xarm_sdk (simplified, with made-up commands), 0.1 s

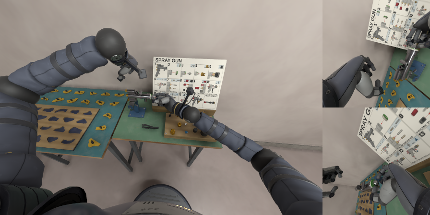R 535 111 1017, -2 100 7, 94 4 -34, 14, tips 17 26 107, 17 67 108, 7 44 74, -10 41 65, -22 40 59. L 549 227 1122, 17 50 -85, -94 33 0, 18, tips 17 -24 106, 17 -70 107, 6 -43 75, -10 -40 66, -22 -39 60. Base. Camera 129 10 1395, 67 8 -74, 12 -99 0
right.set_servo_cartesian([534.9, 111.0, 1016.9, -78.0, -69.9, -10.3])
right.set_gripper_position(124)
right.move_thumb(17.5, 26.4, 106.6)
right.move_index(17.4, 67.2, 107.6)
right.move_middle(6.7, 43.6, 73.5)
right.move_ring(-9.5, 40.9, 64.6)
right.move_little(-21.9, 39.6, 58.8)
left.set_servo_cartesian([548.7, 226.6, 1122.2, -179.9, 31.7, -109.3])
left.set_gripper_position(155)
left.move_thumb(17.3, -24.1, 106.2)
left.move_index(17.1, -69.8, 107.2)
left.move_middle(6.2, -43.4, 74.5)
left.move_ring(-9.8, -40.1, 66.3)
left.move_little(-21.6, -38.8, 59.9)
base.move(0.0, 0.0, 0.0)

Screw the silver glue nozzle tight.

right.set_servo_cartesian([538.2, 110.2, 1016.7, 61.9, -80.6, -151.7])
right.move_thumb(17.4, 26.5, 106.6)
right.move_index(17.1, 67.4, 107.5)
right.move_middle(6.7, 43.5, 73.5)
right.move_ring(-9.5, 40.4, 65.7)
right.move_little(-20.9, 39.7, 59.3)
left.set_servo_cartesian([548.5, 226.4, 1122.2, -179.9, 31.7, -109.3])
left.set_gripper_position(152)
left.move_thumb(17.2, -23.9, 106.3)
left.move_index(17.1, -69.9, 107.3)
left.move_middle(6.1, -43.4, 74.6)
left.move_ring(-9.9, -40.1, 66.5)
left.move_little(-21.4, -38.8, 60.0)
